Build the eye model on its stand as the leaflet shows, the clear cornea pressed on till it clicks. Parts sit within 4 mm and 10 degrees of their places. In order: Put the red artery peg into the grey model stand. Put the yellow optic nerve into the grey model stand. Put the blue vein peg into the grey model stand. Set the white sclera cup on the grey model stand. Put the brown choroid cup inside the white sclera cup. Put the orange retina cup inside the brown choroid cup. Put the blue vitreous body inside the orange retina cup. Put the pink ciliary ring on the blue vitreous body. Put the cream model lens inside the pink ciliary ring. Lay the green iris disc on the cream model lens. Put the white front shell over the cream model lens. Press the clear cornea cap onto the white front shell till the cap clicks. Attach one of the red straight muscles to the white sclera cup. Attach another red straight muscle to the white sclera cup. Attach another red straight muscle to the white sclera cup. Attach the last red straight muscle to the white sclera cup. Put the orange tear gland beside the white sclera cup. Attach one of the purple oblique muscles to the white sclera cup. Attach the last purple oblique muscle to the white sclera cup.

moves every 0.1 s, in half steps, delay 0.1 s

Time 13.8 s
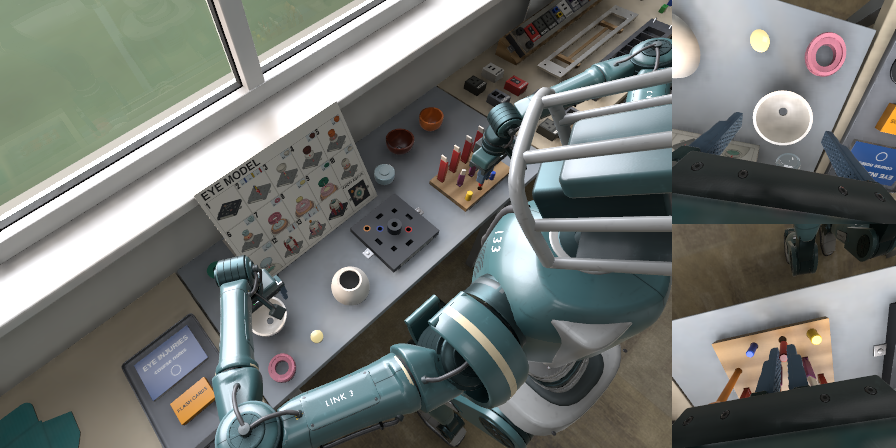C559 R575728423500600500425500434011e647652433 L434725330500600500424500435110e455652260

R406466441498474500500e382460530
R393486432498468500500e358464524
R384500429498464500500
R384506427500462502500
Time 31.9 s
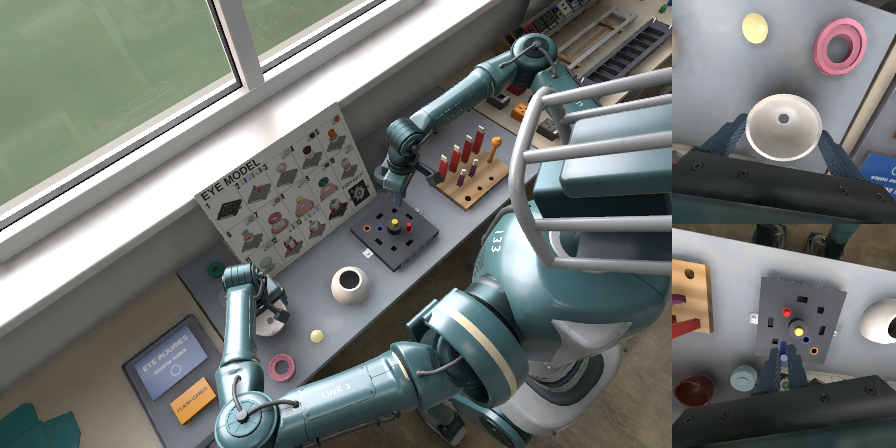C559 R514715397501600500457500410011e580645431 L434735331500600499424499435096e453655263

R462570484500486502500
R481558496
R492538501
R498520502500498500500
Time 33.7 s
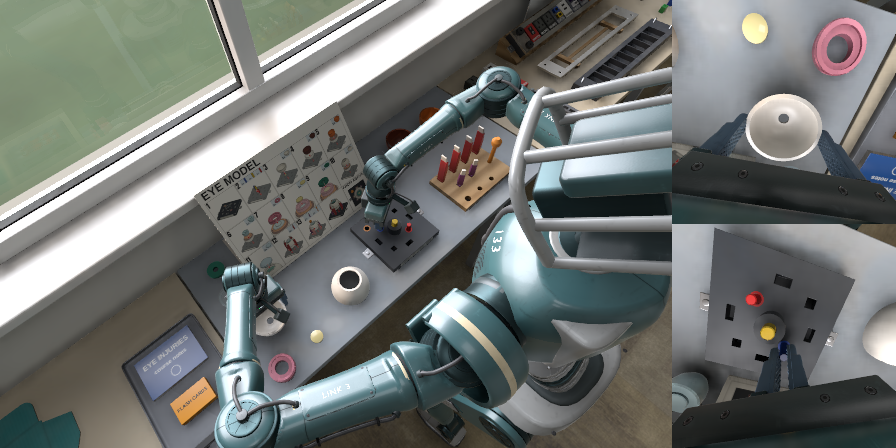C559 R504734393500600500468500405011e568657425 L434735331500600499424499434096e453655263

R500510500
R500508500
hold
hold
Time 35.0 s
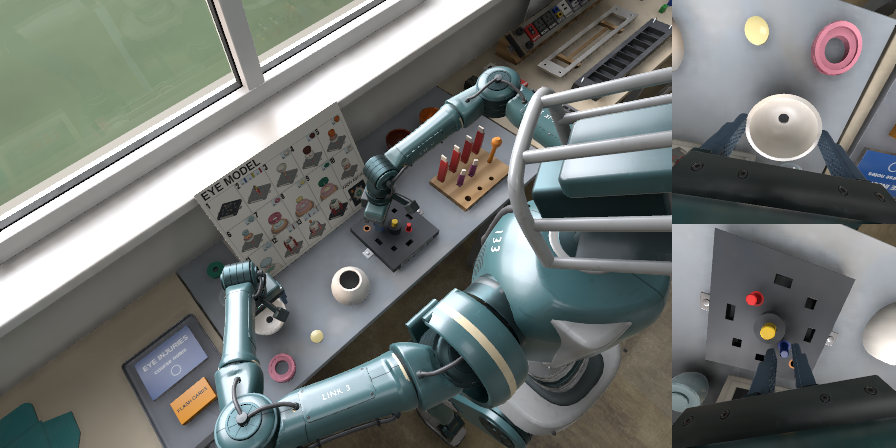C559 R504733393500600500468500405022e569656425 L434732331500600499424499434096e454654262

R517454569500512500540 L576438557e491472533
R524468600500518500540 L593456571e486470558
R528480620500522500540 L604472580e483470576
R530484624500526500540 L607482582502500498500e486472586
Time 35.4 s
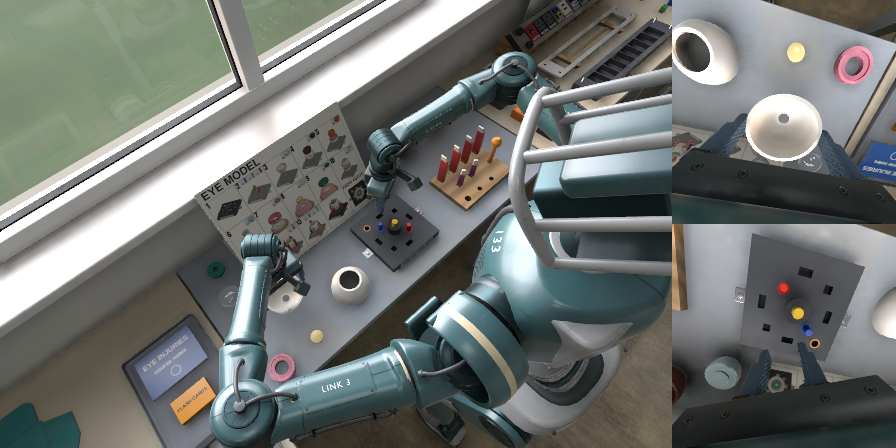C559 R507724406500600500460500408042e577652430 L449720342499600499424499434096e452649269

R531486626500528500540 L609486582e492472597
R531488626502530500540 L608488580e498474605
R531488628502530498535 L608488580e507476616
R531488626500528498500 L609486582e516478617
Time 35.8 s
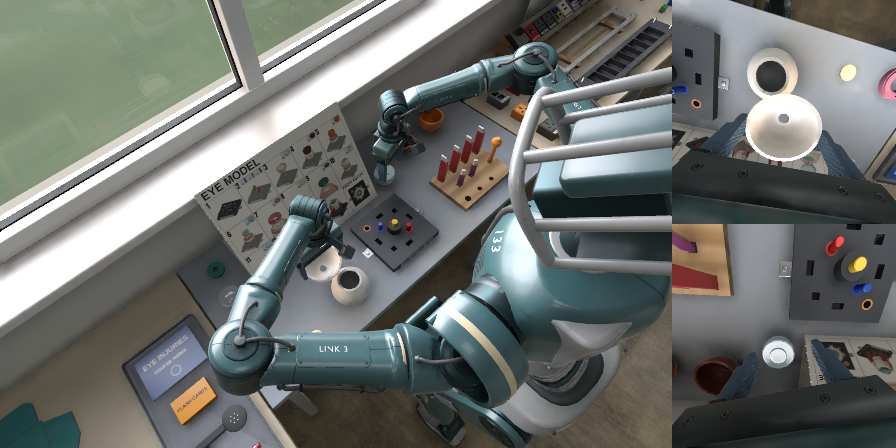C559 R514720432500600500442500418078e588651435 L472717359500600499425499434096e450643289

R530496620500524500500 L606486580e526480618
R527504612502522500500 L607486582e536482617
R523520588502516500500 L604488578e543488612
R516534563502512500500 L600492572e551494606
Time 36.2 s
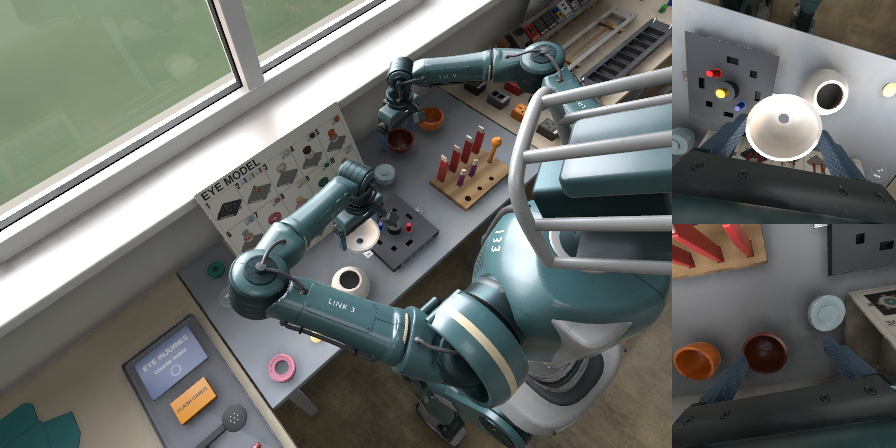C559 R520719458500600499428500430104e591653437 L494714375500600499425499434096e456639314

R508538535 L582502560e547498584
R502530516 L565514550
R500516502500500500500 L537522530
L518524514
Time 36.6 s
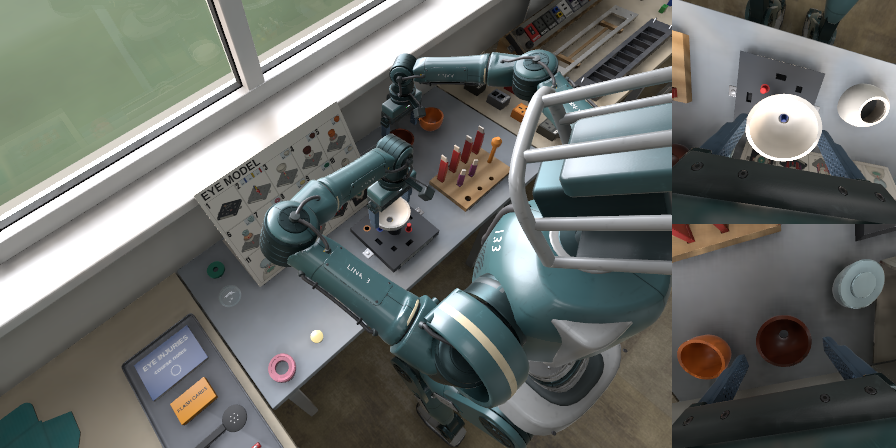C559 R522726467500600500425500434104e590657436 L512714388500600499425499434096e466638333

L504516504
L500504500500502500500
hold
hold
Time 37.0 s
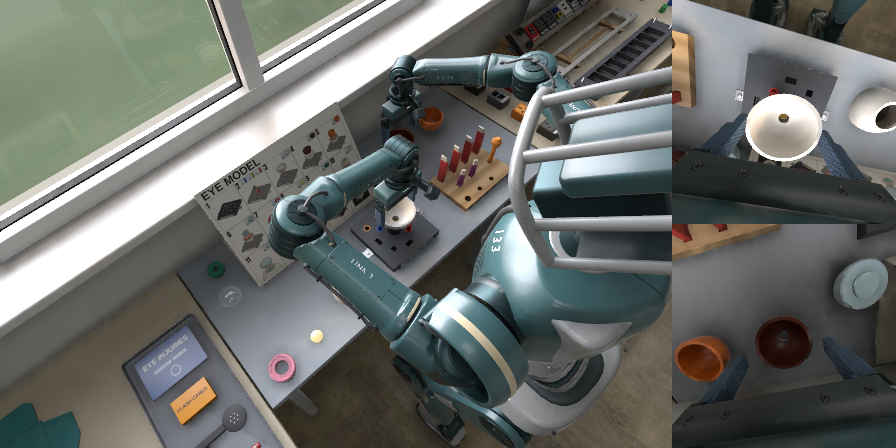C559 R522726467500600499425500434104e590658436 L515718390500600499424500435096e467640336

L500500500
L498504502
L498508502
L500510500
L500510500
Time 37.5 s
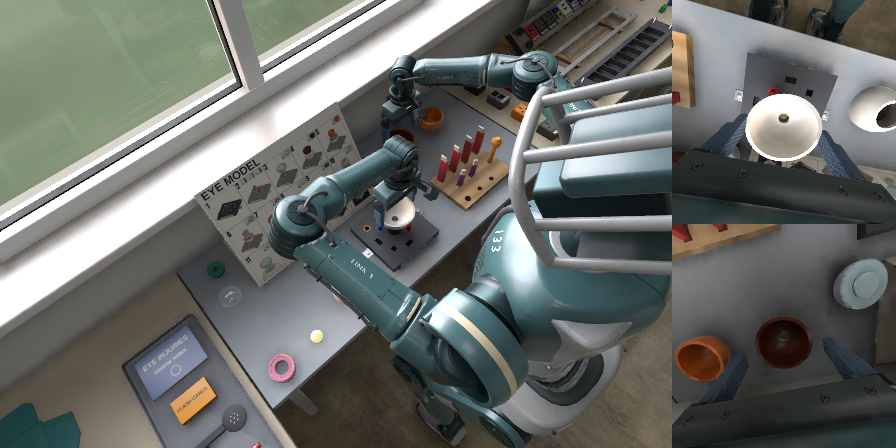C559 R522726467500600500425500434104e590658436 L514718390500600499424499435096e467641337

L500510500
L500510500
L500512500
L500512500
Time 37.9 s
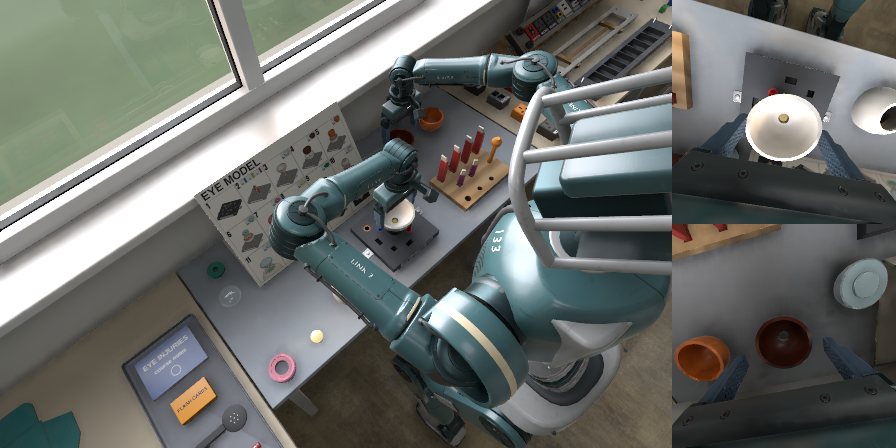C559 R522726467500600500425500434104e590658436 L515720390500600499424500435096e467642337

L500510500
L500510500
L500510500
L500510500
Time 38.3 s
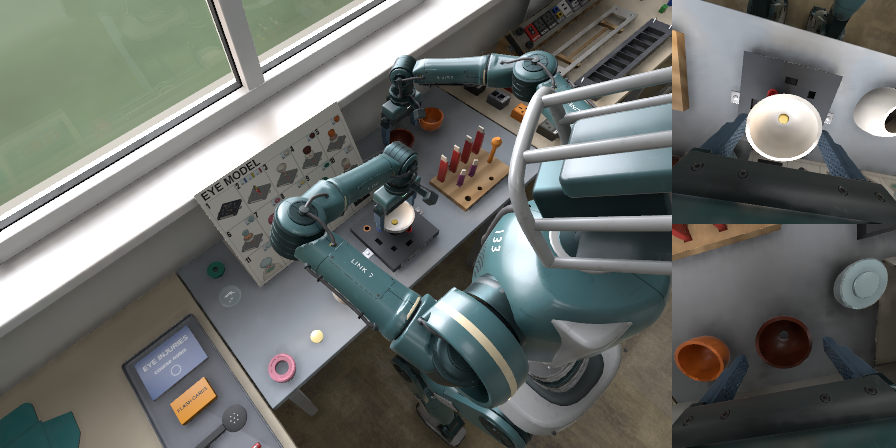C559 R522726467500600500425500434104e590658436 L514723390500600499424499435096e467643337

L500506500
hold
hold
L500500500
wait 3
L500500500500500500513
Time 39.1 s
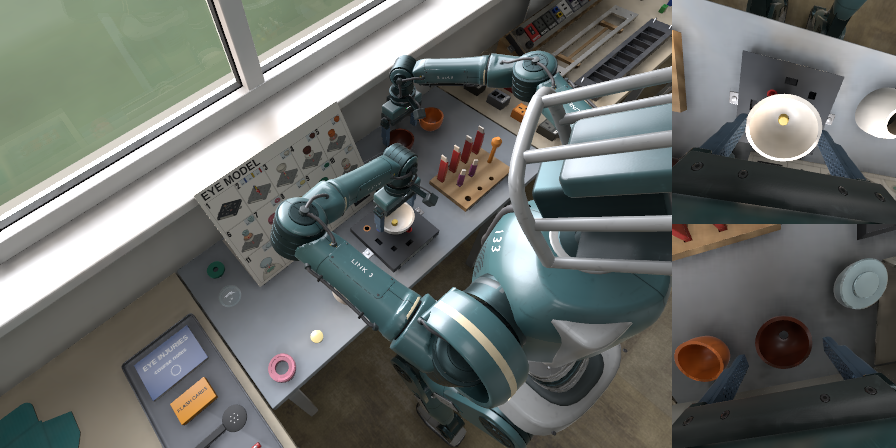C559 R522726467500600499425500434104e590658436 L515724390500600499424499435096e467644338

hold
hold
hold
R500506500 L500494500
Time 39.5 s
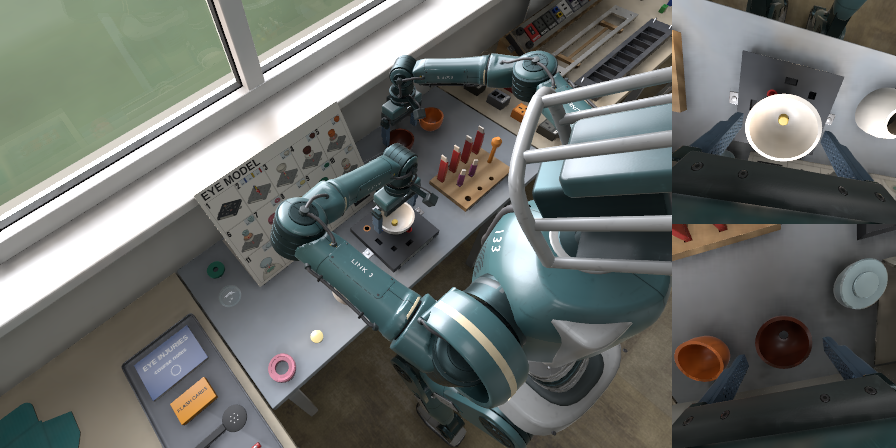C559 R522726467500600500425500434104e590658436 L515724390500600499424499435109e467644338

R502520500 L500480500
R502530498502502500500 L495462494500500500471
R502530498 L484448479500498500500
R500522498500500500500 L466448457500496500500
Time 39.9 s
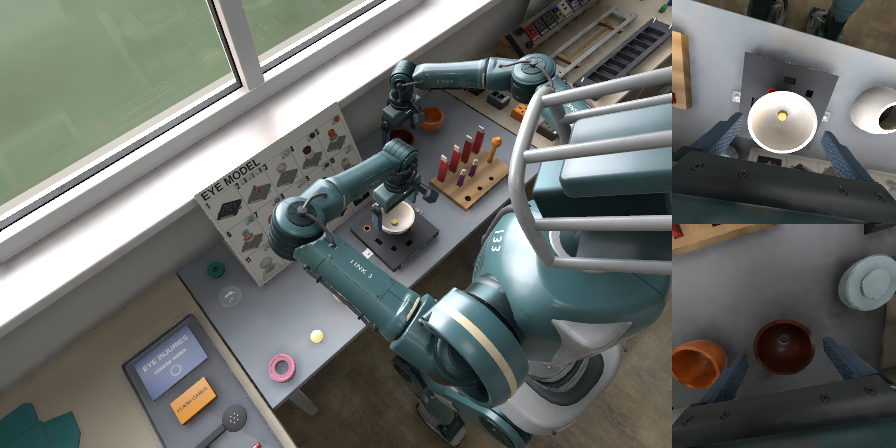C559 R523731466500600500424500435104e590659436 L514719389500600499424499435104e467642336

R500512500 L441468430500494500500
R500502500500500500470 L424496407500492500500
L417516396500492498500e448504377
L417526396500492500500
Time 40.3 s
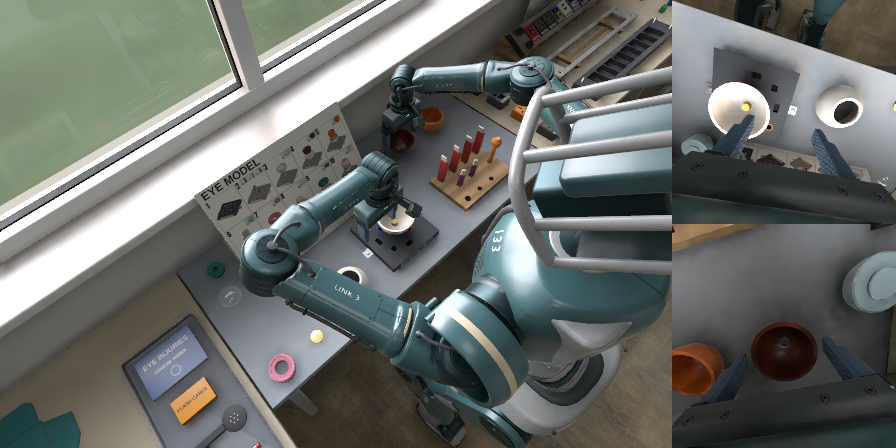C559 R523733466500600500424500435097e590661436 L501714374500600500427500431080e458639320

R500500500 L415530396498490500500
L415532396498490500500
L417532396498490500500
L417532396498490500500e508534362
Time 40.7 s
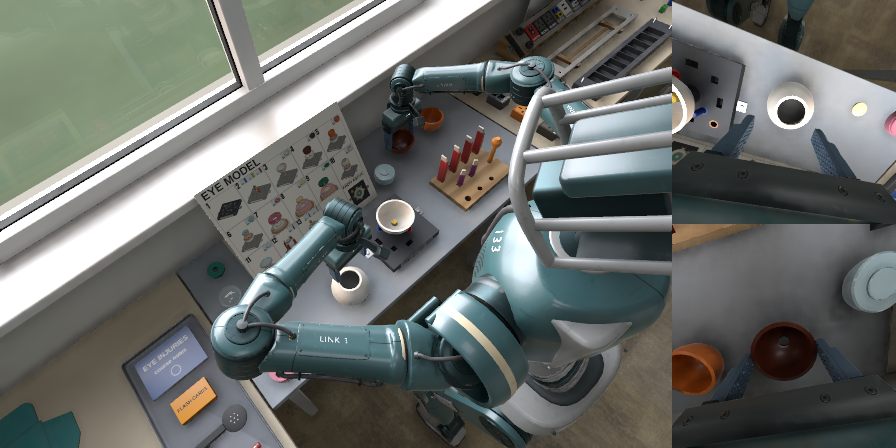C559 R523733466500600500424500435085e590661436 L483720352501600500432500427080e450643291

L415532398498488500500e520538361
L415532396500488500500e536550360
L415532394500490502500e547556371
L417532396498490502500
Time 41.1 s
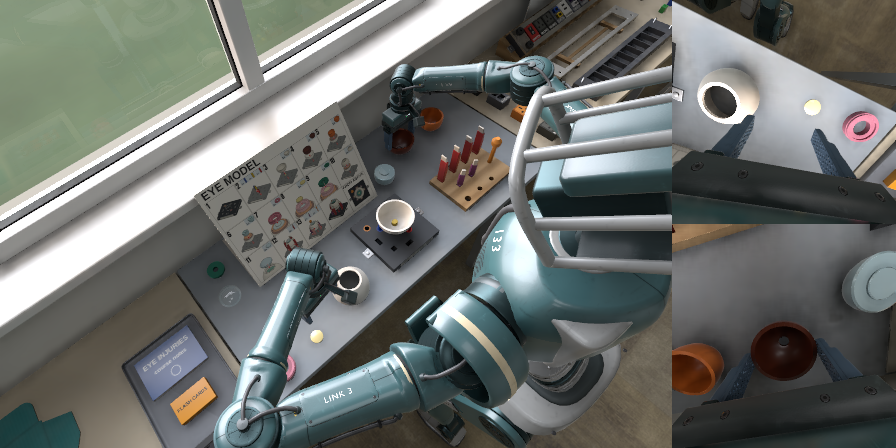C559 R523733466500600500424500435085e590661436 L466727330501600500438501421080e454652261

L417530398498492500500
L425528409498492500500
L436524422
L450520439498496502500
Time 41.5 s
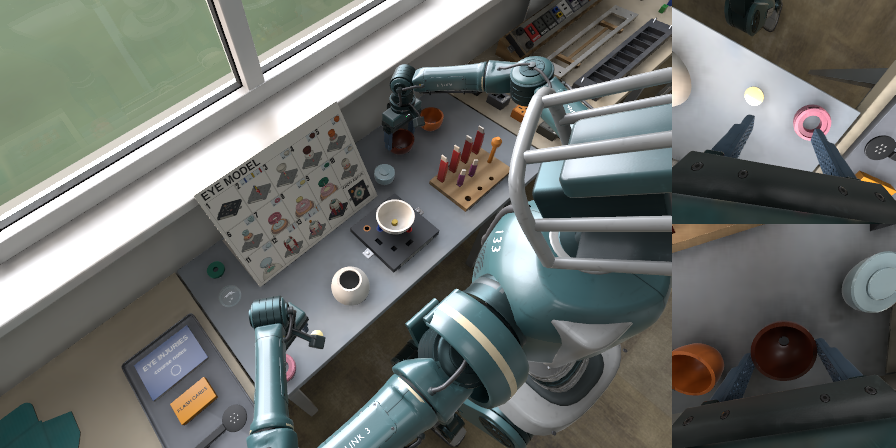C559 R523733466500600500424500435085e590661436 L449732310501600500443500418080e466661241

L466512459
L480506476
L491502491500500500500
hold
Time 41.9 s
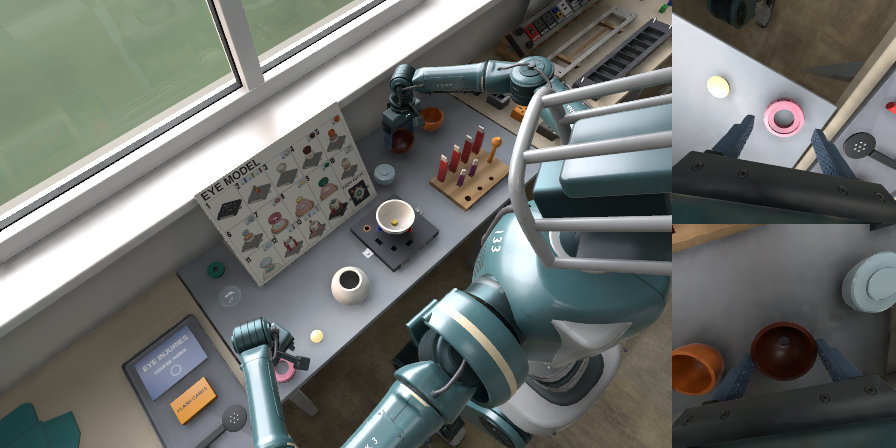C559 R523733466500600500424500435085e590661436 L443735302500600499444500417080e471663235

L500500500
hold
R500494500
R500478498
R497456488
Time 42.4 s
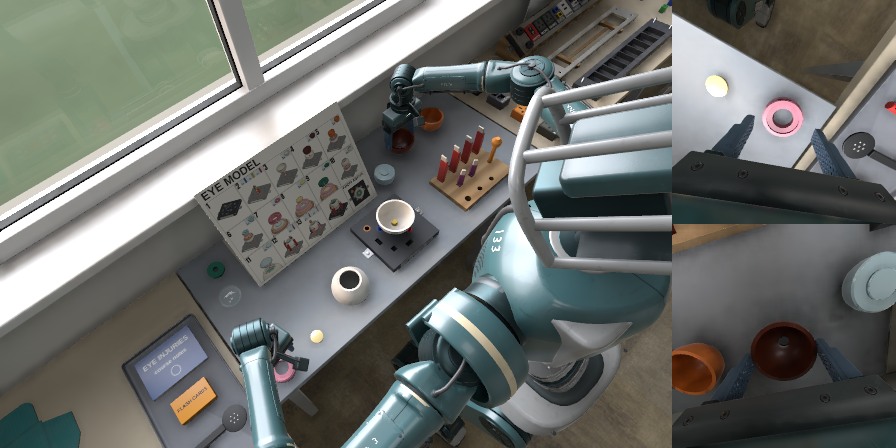C559 R523732466500600500424500435085e590661436 L443735302500600500444500417080e471663235

R494434462
R491426431
R488434401
R486448379
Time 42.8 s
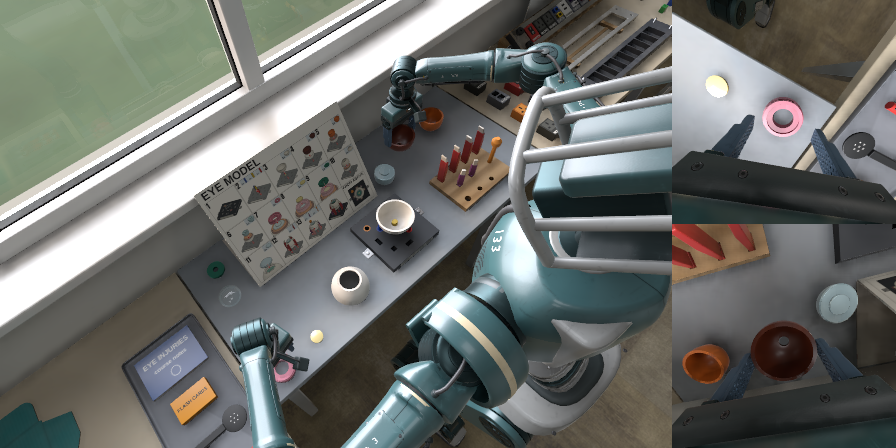C559 R521719456500600501424501435085e593653437 L443735302500600500444500417080e471663235

R485460369
R485466365e487468491
R485470365e475468486
R483472365498498500500e462470482
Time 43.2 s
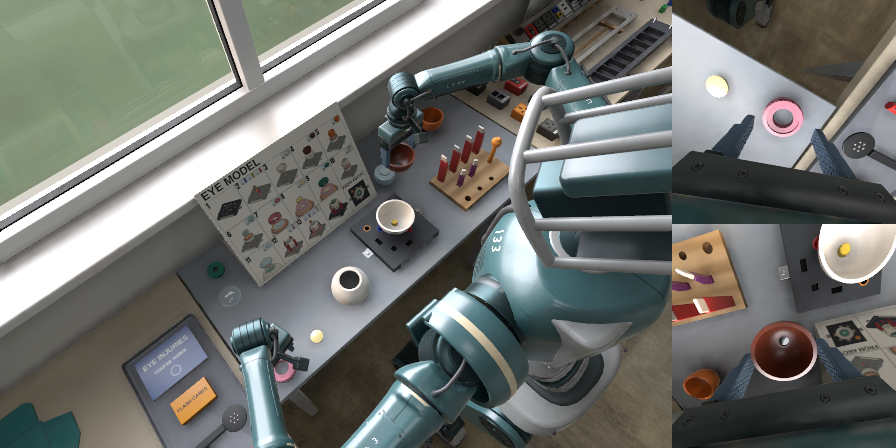C559 R518711429500600501424501435085e593646436 L443735302500600500444500417080e471663235

R483474367e456474478
R486478377e453478476
R487488393e451488475
R490506417e458496478
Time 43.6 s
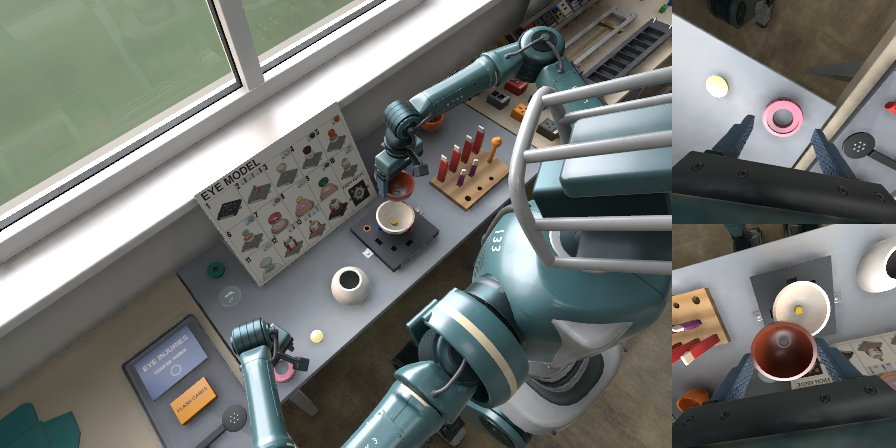C559 R515706402500600501425501434085e585640432 L443735302500600500444500417080e471663235

R493530446e471508487
R497544474
R501544492
R500530498
